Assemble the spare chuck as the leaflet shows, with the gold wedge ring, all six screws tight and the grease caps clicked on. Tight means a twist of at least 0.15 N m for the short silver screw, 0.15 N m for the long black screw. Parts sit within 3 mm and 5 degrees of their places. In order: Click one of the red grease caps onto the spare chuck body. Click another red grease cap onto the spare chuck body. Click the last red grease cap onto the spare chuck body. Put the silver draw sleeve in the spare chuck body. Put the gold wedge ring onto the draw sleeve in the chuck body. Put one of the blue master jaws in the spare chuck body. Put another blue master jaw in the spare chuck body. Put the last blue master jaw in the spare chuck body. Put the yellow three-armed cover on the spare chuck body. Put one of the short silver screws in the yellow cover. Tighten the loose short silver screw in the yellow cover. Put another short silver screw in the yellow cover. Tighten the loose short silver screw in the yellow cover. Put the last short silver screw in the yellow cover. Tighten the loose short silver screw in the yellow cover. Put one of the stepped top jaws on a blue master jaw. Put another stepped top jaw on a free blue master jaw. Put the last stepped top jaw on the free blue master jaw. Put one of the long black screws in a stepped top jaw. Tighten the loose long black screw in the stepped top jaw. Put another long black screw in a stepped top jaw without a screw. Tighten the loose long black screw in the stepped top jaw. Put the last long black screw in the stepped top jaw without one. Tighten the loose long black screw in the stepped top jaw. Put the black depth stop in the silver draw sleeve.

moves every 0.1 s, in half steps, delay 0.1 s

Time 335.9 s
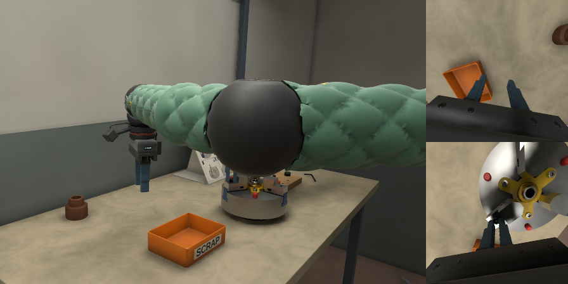C512 R519586508501600500599500483010e621536583 L459579466499600500459500591046e518516353

R501496502500610500500
R502496503500608500500e491528484
R502496503500608500500
R502496503500612500500
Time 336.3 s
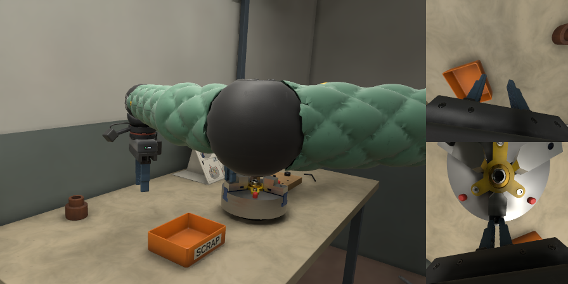C512 R518586509501600500555500417010e621540582 L459579466499600500459500591046e518516353

R504496502500608500500
R504496502500608500500
R506496503500610500500
R505496501500606500500e496532484
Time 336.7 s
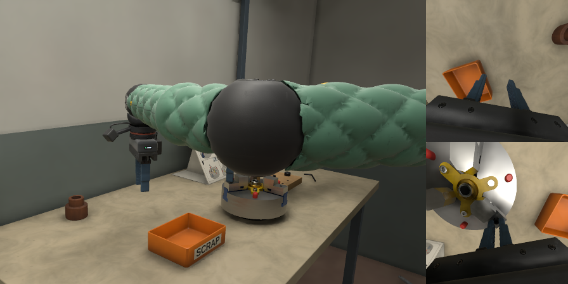C512 R518586510500600499477500403010e622544582 L459579466499600500459500591046e518516353

R505496501500608500500
R505496501500608500500
R504496500500586500515
R503496498500546500505
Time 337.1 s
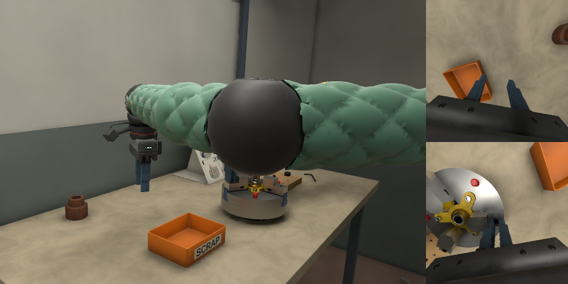C512 R518586511500600499414500449010e623550581 L459579466499600500459500591046e518516353

hold
hold
hold
hold
hold
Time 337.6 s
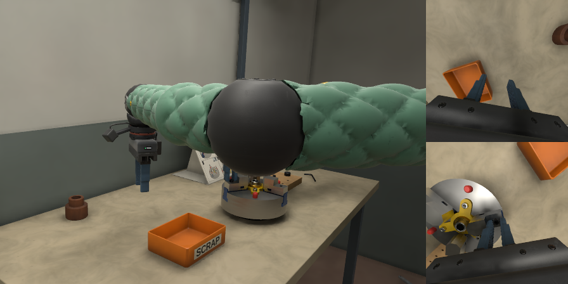C512 R518586510500600500409500459015e623551580 L459579466499600500459500591046e518516353

hold
hold
R502498499500454500500
R500498500500410500500
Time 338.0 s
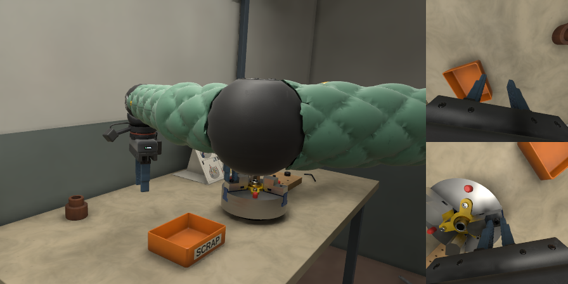C512 R518586510500600499410500456015e623551580 L459579466499600500459500591046e518516353

R497496499500392500500
R498496497500390500500
R500496496500392500500
R500496496498394501500e488488491
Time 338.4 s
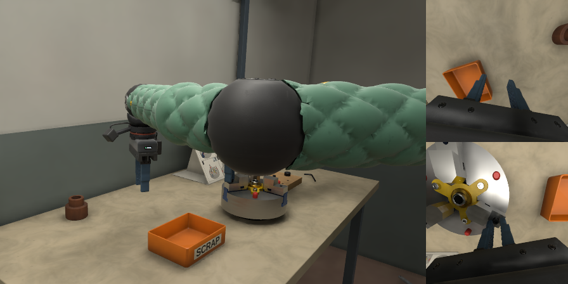C512 R517586510501600500469500405015e621545581 L459579466499600500459500591046e518516353

R501496495498390501500
R504496495500388500500
R507494496501388502500
R509496495498386501500
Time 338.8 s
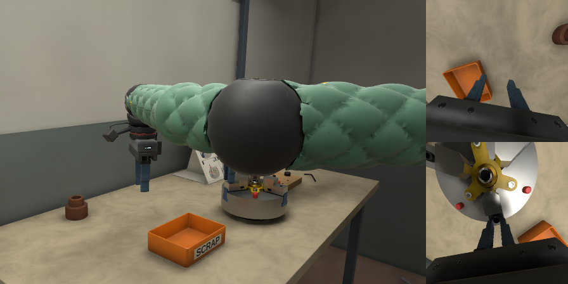C512 R517586509501600500549500413015e621541581 L459579466499600500459500591046e518516353

R509498495500386500500
R508496498500390500500
R507496501500392500500
R506496503500392500500e495496496
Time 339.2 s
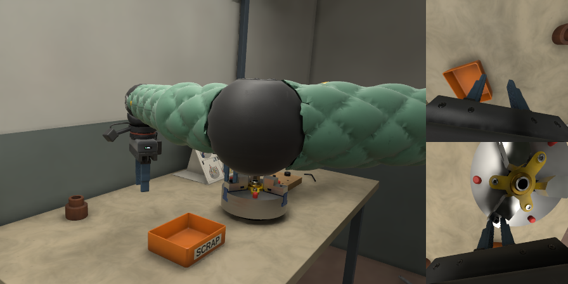C512 R519586508500600501598500479015e621536582 L459579466499600500459500591046e518516353

R506496503500394500485
R506498503499430498500
R504496502499470498500
hold
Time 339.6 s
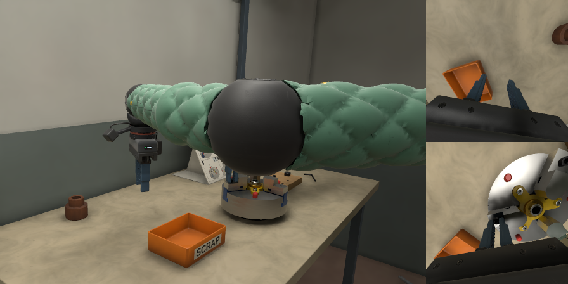C512 R519586508500600501592500539011e621534584 L459579466499600500459500591046e518516353

R503496501500504500500
R503496501501538502500
R503496501500582500500
R501496502500604500500
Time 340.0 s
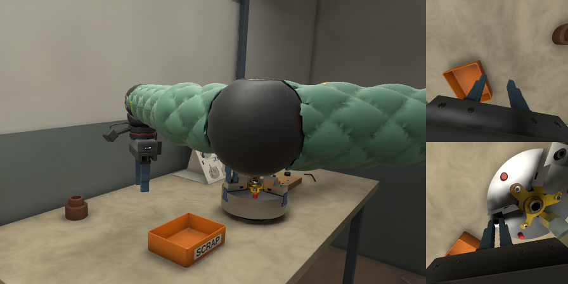C512 R519586508500600501598500522010e621534583 L459579466499600500459500591046e518516353

R501496502500610500500
R501496502500612500500
R501496502500612500500e490530483
R502496503500610500500
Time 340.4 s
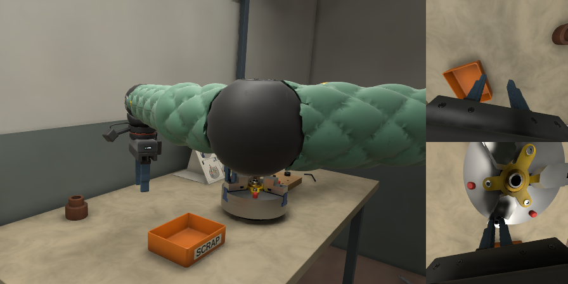C512 R518586509501600500583499443010e621537583 L459579466499600500459500591046e518516353

R502496503500612500500
R502498503500614500500
R502498503500614500500
R504498502502614499500
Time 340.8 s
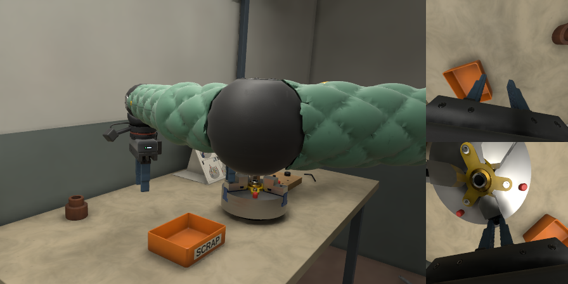C512 R518586509501600499515499401012e622542582 L459579466499600500459500591046e518516353

R504498502502612499500
R504498502500598500500e494528485
R503498501500556500500
hold
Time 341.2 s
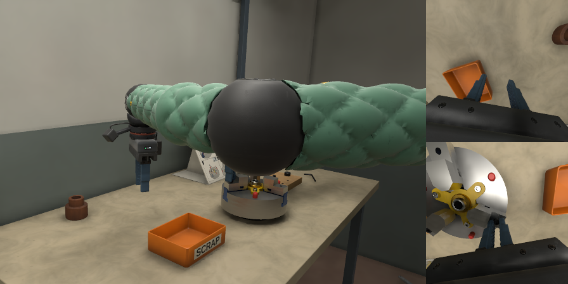C512 R518586510501600499445500417012e622546581 L459579466499600500459500591046e518516353

hold
hold
R504498500501530502500
R504498500501560502500
